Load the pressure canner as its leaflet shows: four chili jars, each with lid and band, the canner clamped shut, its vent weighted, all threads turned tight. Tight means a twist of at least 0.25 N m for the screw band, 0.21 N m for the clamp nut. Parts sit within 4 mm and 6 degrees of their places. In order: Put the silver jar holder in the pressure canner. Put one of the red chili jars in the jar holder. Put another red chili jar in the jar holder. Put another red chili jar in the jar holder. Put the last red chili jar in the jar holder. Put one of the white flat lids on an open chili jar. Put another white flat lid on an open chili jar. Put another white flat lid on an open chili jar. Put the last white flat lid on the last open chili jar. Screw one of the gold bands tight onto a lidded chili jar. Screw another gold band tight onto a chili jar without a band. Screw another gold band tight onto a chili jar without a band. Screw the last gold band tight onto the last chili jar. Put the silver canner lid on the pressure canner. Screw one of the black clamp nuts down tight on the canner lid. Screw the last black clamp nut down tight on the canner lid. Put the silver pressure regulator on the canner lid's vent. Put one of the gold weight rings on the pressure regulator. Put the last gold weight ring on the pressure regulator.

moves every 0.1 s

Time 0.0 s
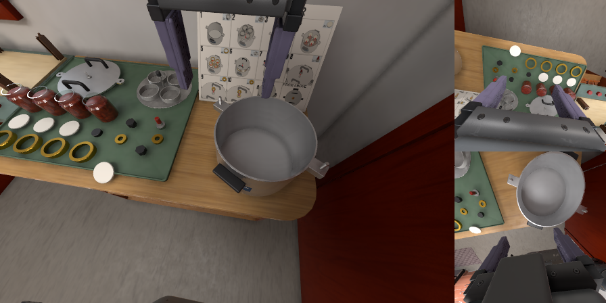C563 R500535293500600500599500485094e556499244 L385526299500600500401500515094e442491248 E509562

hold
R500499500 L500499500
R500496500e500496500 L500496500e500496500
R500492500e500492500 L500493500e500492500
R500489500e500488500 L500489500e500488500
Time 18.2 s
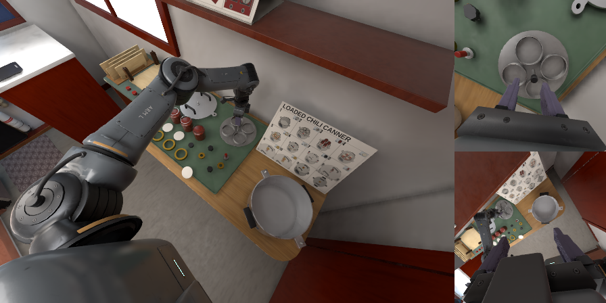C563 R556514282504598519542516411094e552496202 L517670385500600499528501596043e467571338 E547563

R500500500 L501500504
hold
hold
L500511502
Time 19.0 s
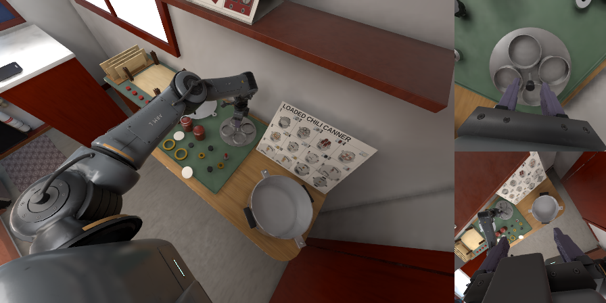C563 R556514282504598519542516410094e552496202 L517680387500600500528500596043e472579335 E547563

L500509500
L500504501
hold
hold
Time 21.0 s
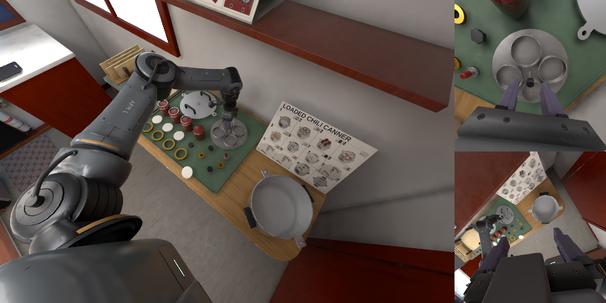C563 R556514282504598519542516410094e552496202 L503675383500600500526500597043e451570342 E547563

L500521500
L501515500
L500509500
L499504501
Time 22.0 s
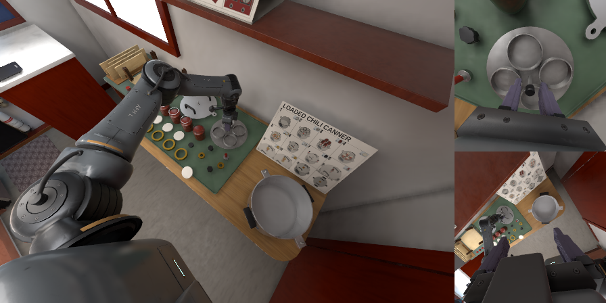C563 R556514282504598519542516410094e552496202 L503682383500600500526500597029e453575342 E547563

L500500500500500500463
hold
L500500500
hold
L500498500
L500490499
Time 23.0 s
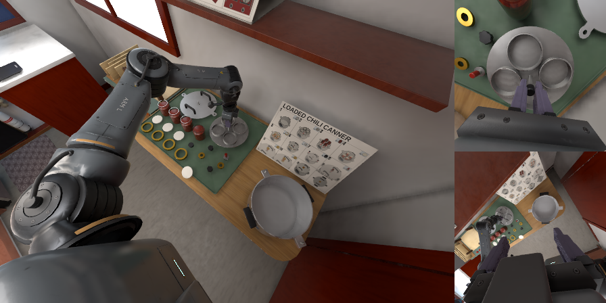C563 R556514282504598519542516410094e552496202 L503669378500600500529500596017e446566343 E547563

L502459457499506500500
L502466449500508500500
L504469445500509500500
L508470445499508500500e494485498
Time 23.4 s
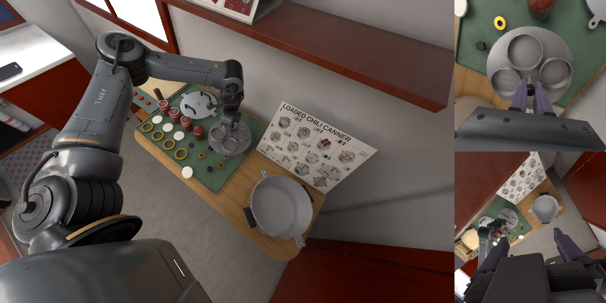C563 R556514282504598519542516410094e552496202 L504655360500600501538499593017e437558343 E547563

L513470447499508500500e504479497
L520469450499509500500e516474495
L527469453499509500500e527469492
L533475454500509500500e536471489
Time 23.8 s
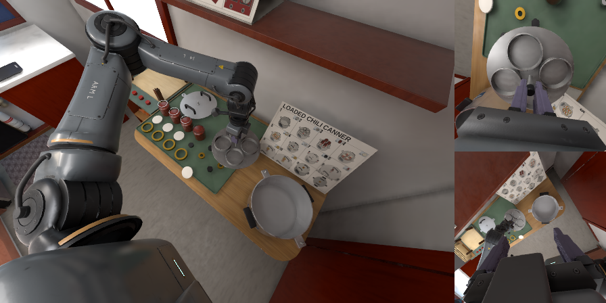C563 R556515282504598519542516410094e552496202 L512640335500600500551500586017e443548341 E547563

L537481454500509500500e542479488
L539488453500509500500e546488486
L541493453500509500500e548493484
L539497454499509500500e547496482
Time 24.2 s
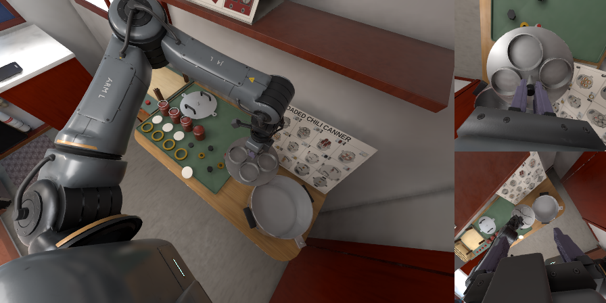C563 R556514282504598519542515410094e552496202 L529635314499600501562500579017e463541335 E547563

L536498458499509499500e542498481
L528500467500507499500e533499483
L519501477500504500500
L512500487500503500500
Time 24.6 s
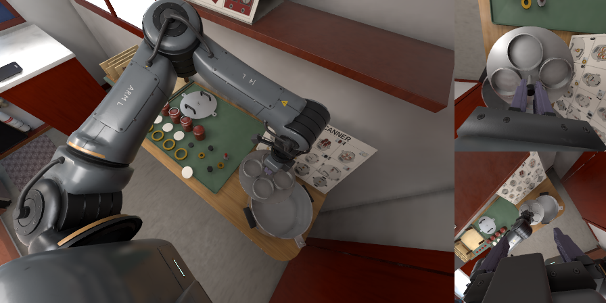C563 R556514282505598519542516410094e552496202 L542635299500600500570500572017e479541327 E547563

L506500493
L502499498
L501498500
hold
hold
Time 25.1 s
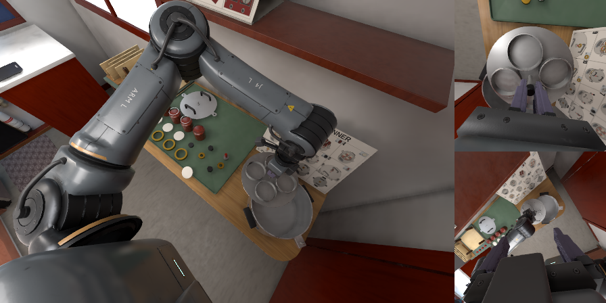C563 R556514282504598519542516410094e552496202 L543636297500600500571500571017e480541326 E547563

L505499490
L510499479
L515499469
L517499465
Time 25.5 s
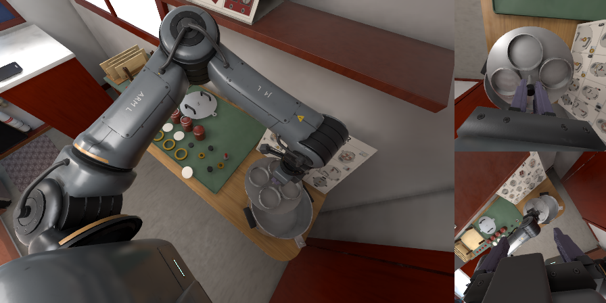C563 R556514282504598519542516410094e552496202 L546636291500600500571500571017e487542322 E547563

L519500462e527501477
L518503464e525502477
L513512474e520508483
L507522486e513515492
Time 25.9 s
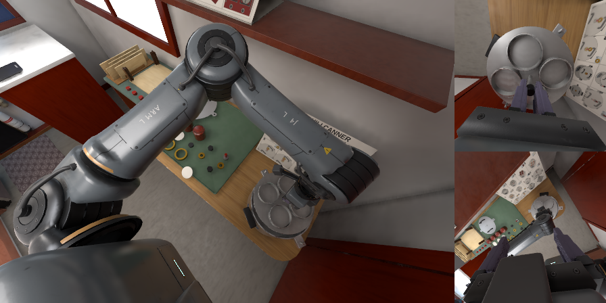C563 R556515282505598519542516410094e552496202 L555639274500600500571500571017e497544313 E547563

L502523495e508515497
L501519498e505510498
L500517501
L500516500
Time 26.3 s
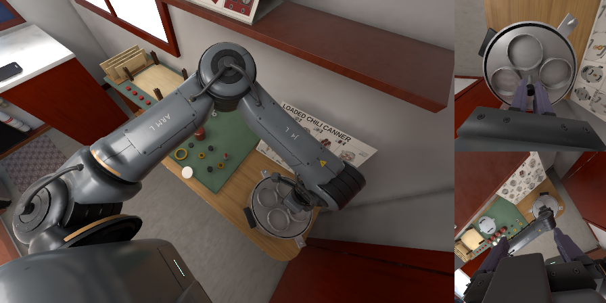C563 R556514282504598519542516410094e552496202 L556648273500600500571500571017e500550312 E547563

L500511500
L500506501
L500502501
hold
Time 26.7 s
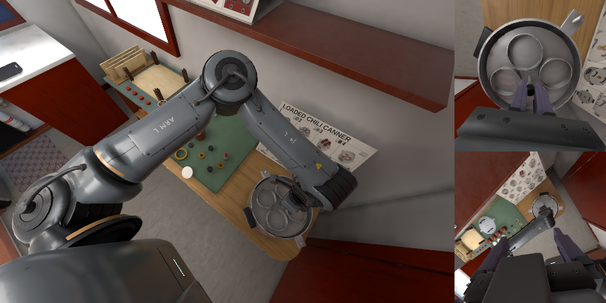C563 R556514282504598519542516410094e552496202 L555652273500600500571500571017e501552312 E547563

hold
L500509500
L500520500
L500529499
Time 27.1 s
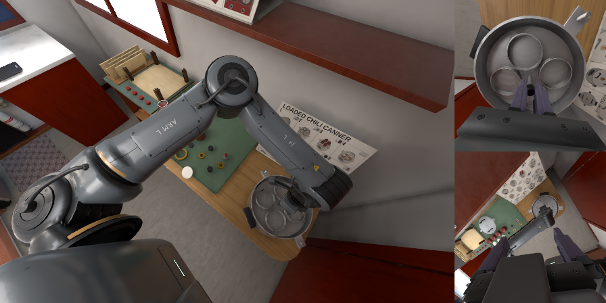C563 R556514282504598519542516410094e552496202 L555657273500600500571500571017e502555312 E547563

L500533500500499500500
L500535500e505521497
L500534500e506519494
L500528500
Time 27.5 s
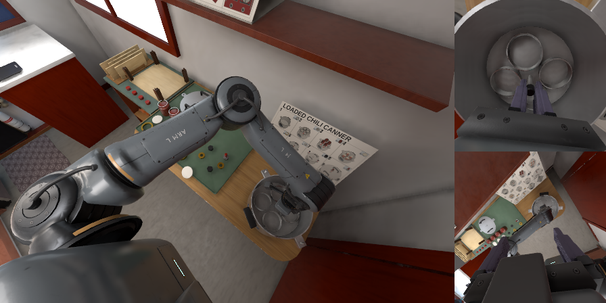C563 R556514282504598519542516410094e552496202 L555671273500600500570500571017e505565310 E547563

L500522500
L500515500
L500510500
L500506501
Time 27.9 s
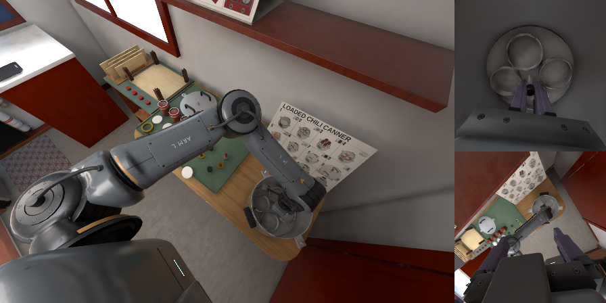C563 R556514282504598519542516410094e552496202 L555680273500600500570500571017e506571309 E547563

L500504501
hold
L500500500
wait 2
L500501500500500500540
L500501500500500500540
L500501500500500500540
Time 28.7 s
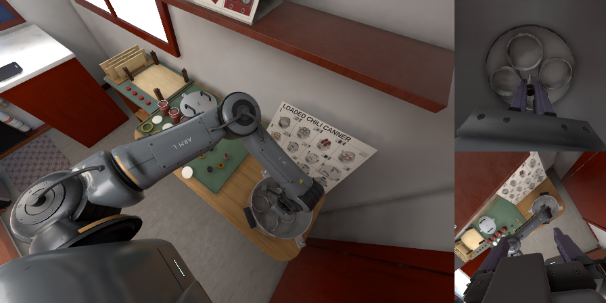C563 R556514282504598519542516410094e552496202 L555682273500600500570500571017e506572309 E547563

L500501500500500500540
L500501500500500500540
L500500500500500500540
L500500500500500500535
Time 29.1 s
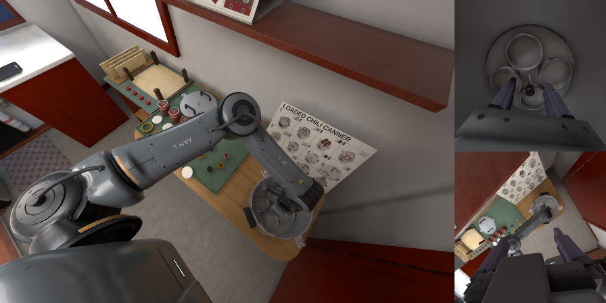C563 R556514282504598519542516410094e552496202 L555682273500600500570500571057e506572309 E547563

hold
L500500500
hold
hold
hold
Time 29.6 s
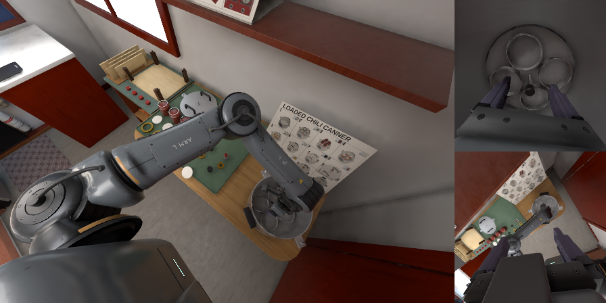C563 R556514282504598519542516410094e552496202 L555682273500600500570500571078e506572309 E547563

L498495502
L495487505
L491476511
L486464515e483471520
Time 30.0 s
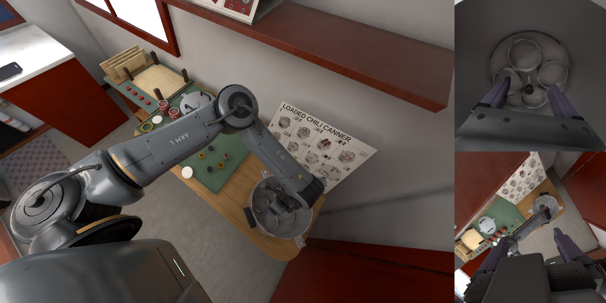C563 R556514282504598519542516410094e552496202 L553677275500600500570500571078e503568312 E547563

L481456521500499500500e476465524
L478453525e470465525
L473456529500498501500e464467526
L469462533
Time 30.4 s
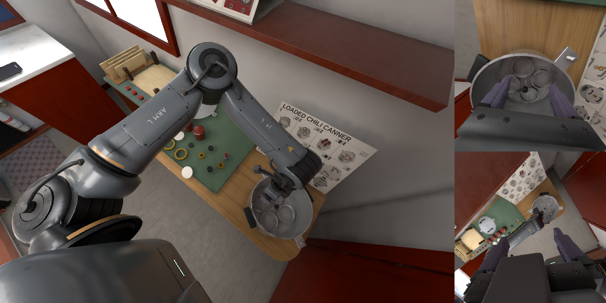C563 R556514282504598519542516410094e552496202 L543657286500600500569499573078e490552323 E547563

L464475539500498501500
L461491542
L459503544500498500500e451498524
L458507545500498500500e449500521
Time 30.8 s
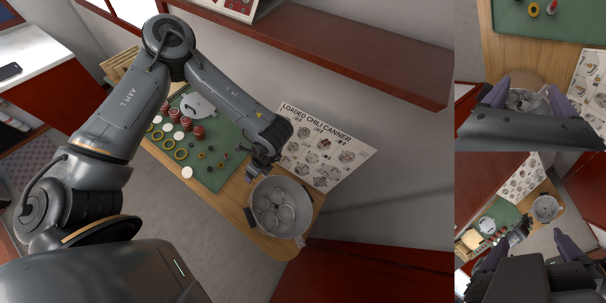C563 R556514282504598519542516410094e552496202 L529651302500600500567500574078e468548335 E547563

L459509545500498500500e450503517
L459510544500498501500e450505514
L459510544500498501500e450509511
L459510545500498500500e446518509
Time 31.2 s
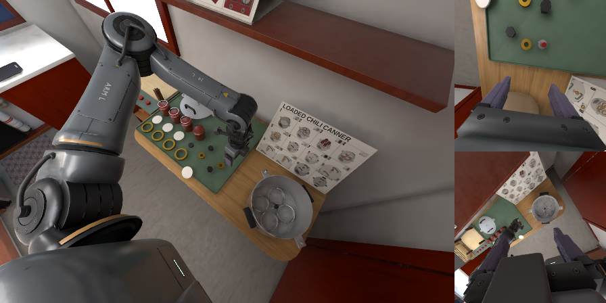C563 R556514282504598519542516410094e552496202 L510655321500600500565500576078e446550341 E547563

L459511545500498500500e449517505
L459511544500498500500e452516501
L460511545501498500500e455518498
L459511544501497501500e461515496
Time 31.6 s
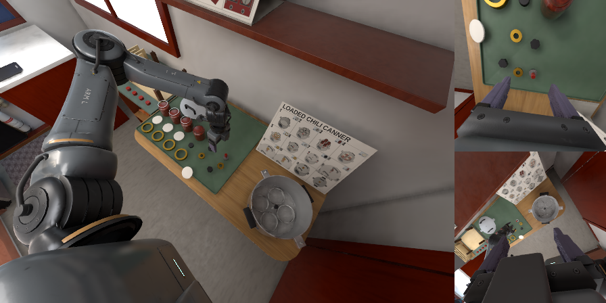C563 R556515282504598519542516410094e552496202 L490660344500600500562500578078e424559342 E547563

L459510544e466510494
L460510545500498500500e468512493
L460511543500498500500
L461510541501498500500
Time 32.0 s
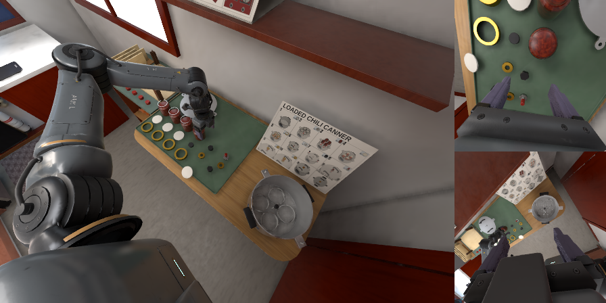C563 R556514282504598519542516410094e552496202 L471664363500600499560501580078e410563339 E547563

L467508536501498500500
L475507527
L485504518500499500500
L492502510
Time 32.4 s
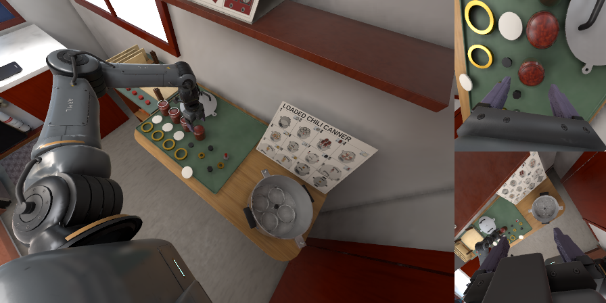C563 R556514282504598519542516410094e552496202 L460667375500600500558500581078e406566338 E547563

L496501505
hold
hold
hold
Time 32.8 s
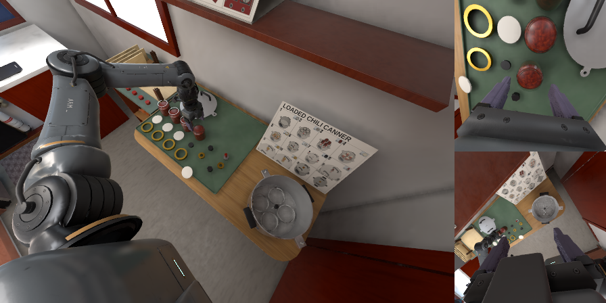C563 R556514282504598519542516410094e552496202 L459667377500600500558500582078e406566338 E547563

L501510499
L501520498
L501522498
L501517500
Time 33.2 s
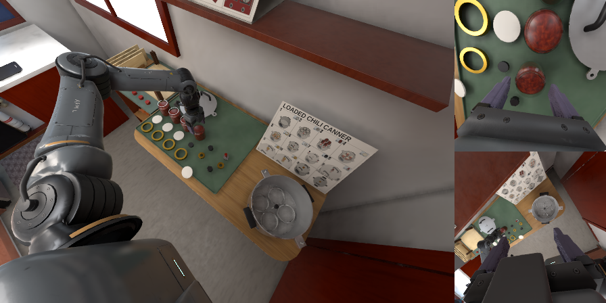C563 R556514282505598519542516410094e552496202 L459675376500600500558500582078e408568338 E547563

L500512500
L500507500
L500503500
hold
hold
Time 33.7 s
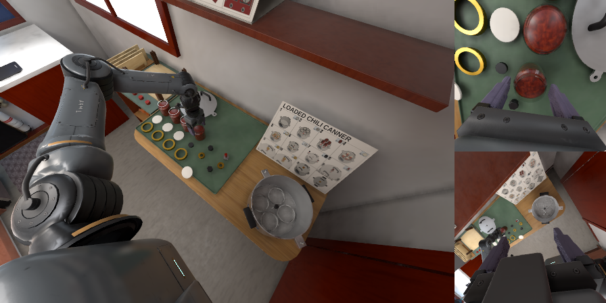C563 R556514282504598519542516410094e552496202 L459678376500600500558500582078e409569339 E547563

L500500500500500500460
L500500500500500500460
L500500500500500500460
hold
L500500500500500500460
L500500500500500500460
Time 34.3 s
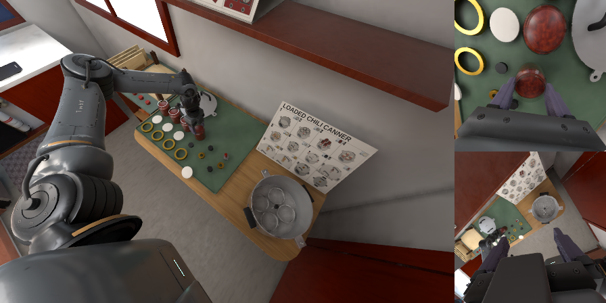C563 R556514282504598519542516410094e552496202 L459678376500600500558500582059e409569339 E547563

L500500500500500500490
L500500499500500500490
L501495498500500500490
L503486496
L511476491
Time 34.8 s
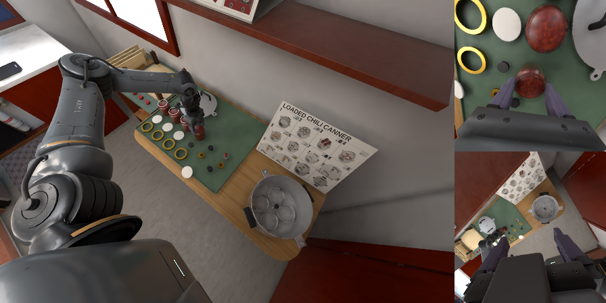C563 R556514282504598519542516410094e552496202 L460675375500600500558500582059e408568339 E547563

L521469481500499500500
L530468471500498500500
L536471465500498500500
L540473461500498500500
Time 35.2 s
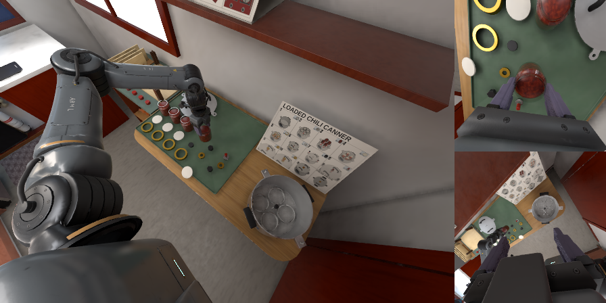C563 R556514282504598519542516410094e552496202 L472663363500600500556500583059e409565339 E547563

L542474460500498500500
L541474460500498500500
L541474459499498500500e532482506
L541474460499498499500e536477504
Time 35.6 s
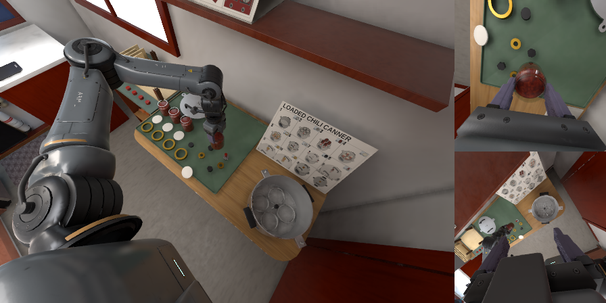C563 R556514282504598519542516410094e552496202 L490652345500600500553500585059e421560342 E547563

L541474460500498499500e540472501
L541475459500498500500e544472498
L541474460500498500500e547469493
L540474460500498500500e546471490
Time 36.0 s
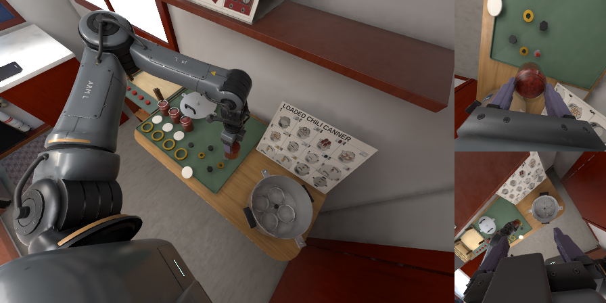C563 R556514282505598519542516410094e552496202 L506642330500600500550500586059e440547341 E547563

L540474460500498500500e545476488
L541476460499498500500e545474483
L542478459499498500500e547476479
L543484458500498500500e548486478
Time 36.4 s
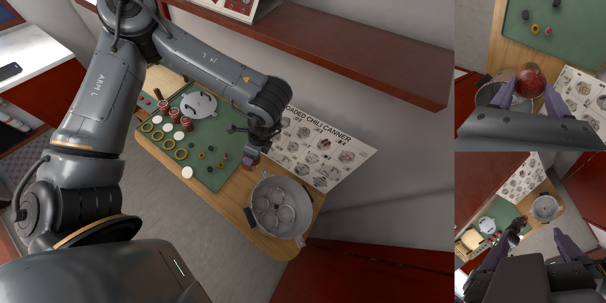C563 R556515282505598519542516410094e552496202 L526631309499600500547500588059e461537333 E547563

L543492457500498499500e549495476
L543502457500498499500e549502475
L542511458500497499500e550510473
L541520459e548515471
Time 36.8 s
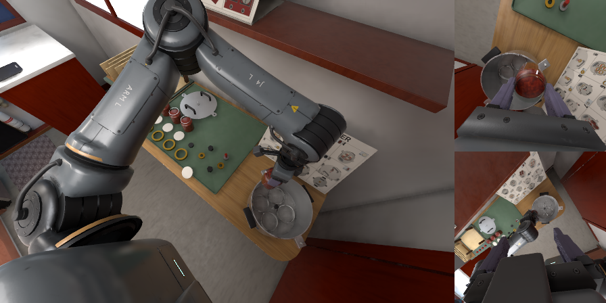C563 R556514282505598519542516410094e552496202 L545632290500600500544500590059e484537322 E547563

L539527461500498500500e546520469
L537531464500498500500e543523467
L535535466500498499500e538527467
L530541471
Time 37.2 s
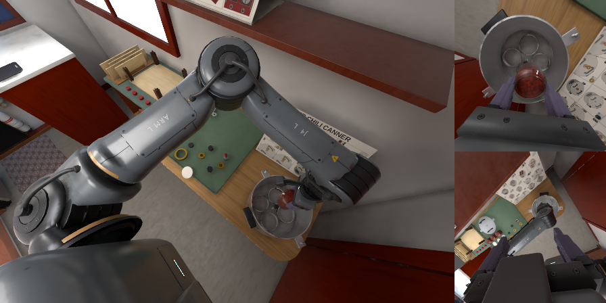C563 R556514282505598519542516410094e552496202 L562646274500600500541500591059e503548308 E547563

L523547477500499500500
L515544486
L507535494
L502524500
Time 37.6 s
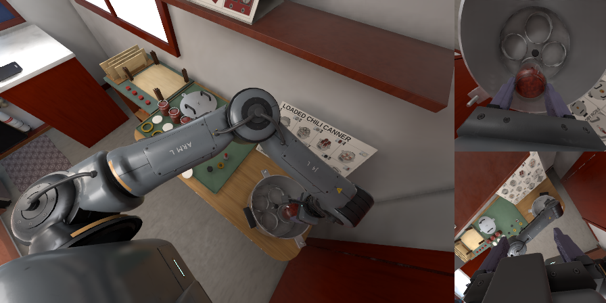C563 R556514282504598519542516410094e552496202 L569664266499600500540500592059e512562298 E547563

L501513502
L501505502
L500501501
hold
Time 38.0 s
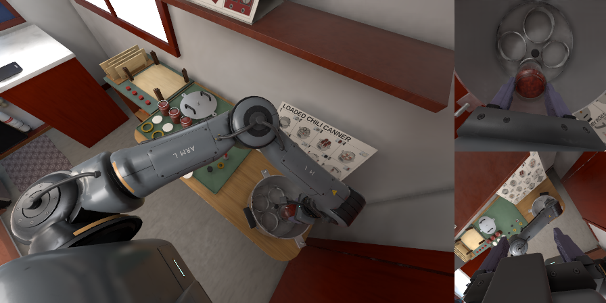C563 R556514282504598519542516410094e552496202 L570668266500600500540500592059e512564298 E547563

hold
L500505500
L500512500
L500513500
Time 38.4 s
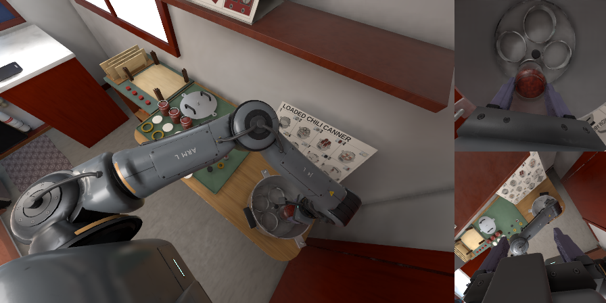C563 R556514282504598519542516410094e552496202 L569672266499600500540500592059e513566298 E547563

L500510500
L500508500
L500508500
L500507501
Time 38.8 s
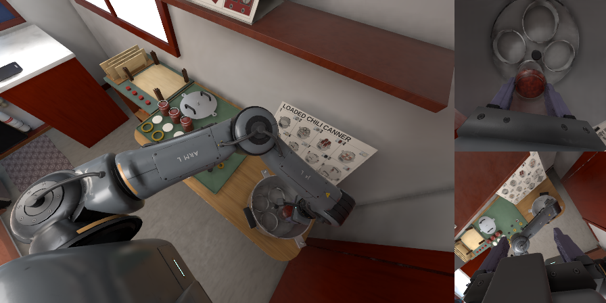C563 R556514282504598519542516410094e552496202 L569676266500600500540500592059e513570297 E547563

L500505500
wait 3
L500501500500500500518
hold
hold
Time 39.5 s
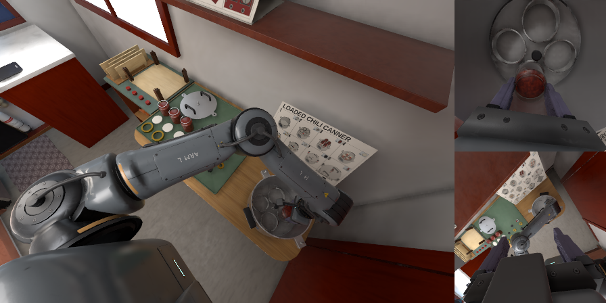C563 R556514282504598519542516410094e552496202 L569677266500600500540500592059e513571297 E547563

hold
hold
L500500500
L499494501
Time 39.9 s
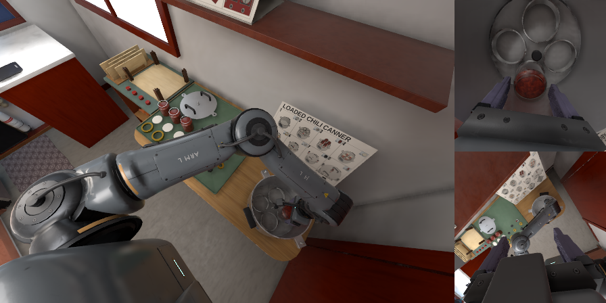C563 R556514282504598519542516410094e552496202 L569678266500600500540500592077e513571297 E547563

L497485503
L491476510500501500500
L481468519500503500500e483471527
L471465528500505500500
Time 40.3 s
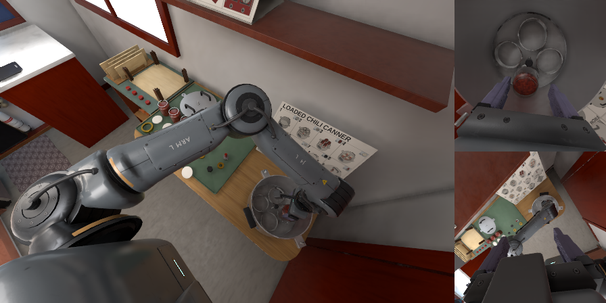C563 R556514282504598519542516410094e552496202 L565667271500600500542500591077e509563304 E547563

L465467534500506500500
L461471538500507501500
L459473540500507501500e458473536
L457479541500507501500e454477534
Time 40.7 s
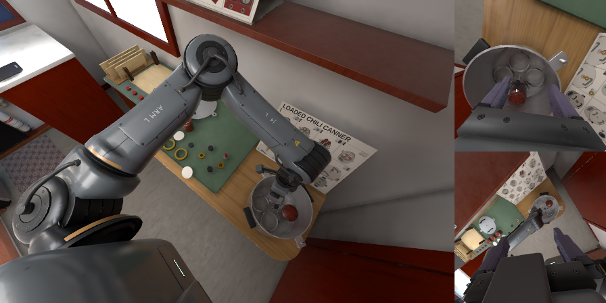C563 R556515282504598519542516410094e552496202 L546653289501600500552499585077e492551321 E547563

L455487543500508501500e452484531
L455495543499508501500e451491528
L456500543500508500500e450494525
L455506543500508500500e450498521
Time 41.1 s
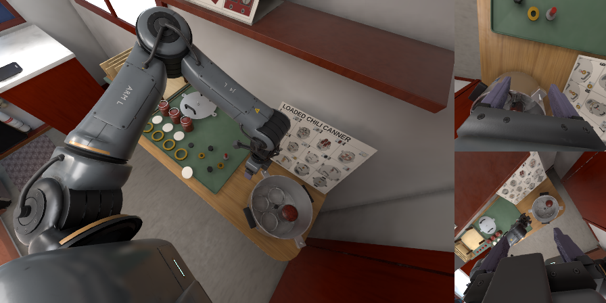C563 R556515282504598519542516410094e552496202 L526651308501600500563500578077e470545334 E547563

L455508543500507500500
L455508543500507501500e445513518
L455508543500508501500e444520515
L455509544500508500500e443520510
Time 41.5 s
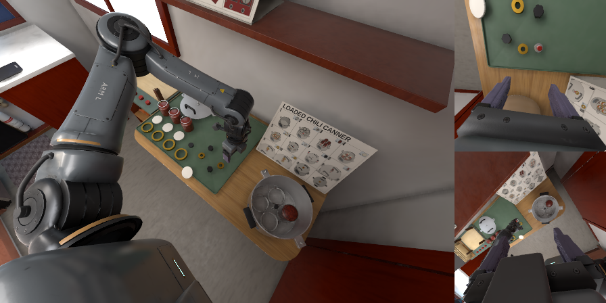C563 R556514282504598519542516410094e552496202 L506655327500600500571500570077e445550341 E547563

L455509544500507500500
L455510543501507500500e449516500
L456509543501508500500e452517497
L455509543500508501500
